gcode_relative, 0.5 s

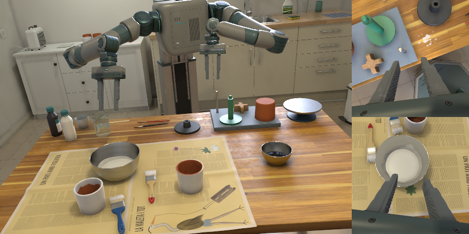R 630 -560 249, 41 -22 -88, -48 -88 0, 52. L 411 10 207, 25 -16 -96, -55 -83 0, 44. Base. Camera 1827 -655 731, -86 27 -43, 34 94 -9

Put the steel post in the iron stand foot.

T1 G91 G1 X0.1 Y0.3 Z0.1
T2 G91 G1 X0.2 Y0.0 Z-0.1
M100 (base) 33.2 -85.9 12.6
